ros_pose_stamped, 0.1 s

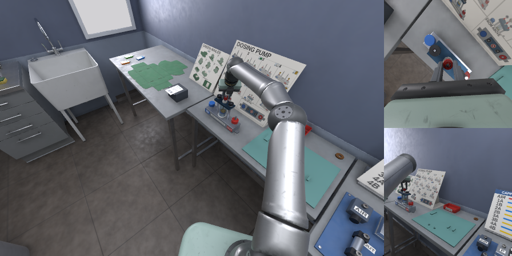R 777 159 185, 27 6 -96, 21 -98 0, 24. Base. Camera 9 169 729, 65 17 -74, 25 -97 0
pose: {position: {x: 0.7770, y: 0.1592, z: 0.1848}, orientation: {x: -0.985, y: -0.105, z: -0.139, w: 0.015}}
gripper: {position: 0.0236}
base: {forward: 0.0000, left: 0.0000, turn_left: 0.000}

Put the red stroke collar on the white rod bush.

pose: {position: {x: 0.7770, y: 0.1594, z: 0.1754}, orientation: {x: -0.985, y: -0.106, z: -0.139, w: 0.015}}
gripper: {position: 0.0195}
